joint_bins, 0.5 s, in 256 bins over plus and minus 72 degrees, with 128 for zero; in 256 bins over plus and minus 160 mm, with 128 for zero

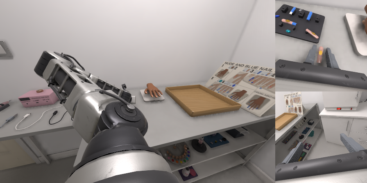R joints -4 60 47 135 -85 75 0, 379 -301 242, 76 49 -42, 55 -84 0, 110. L joints 64 137 -106 124 -161 47 109, 115 670 15, 18 75 -64, 97 -24 0, 28. Torso joints 313. Base. Head 78 27. Camera 59 90 396, 19 87 -45, 98 -21 0

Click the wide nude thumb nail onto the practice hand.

128 128 128 128 128 128 128 255 128 128 128 128 128 128 128 20 128 128 128 128 128 128
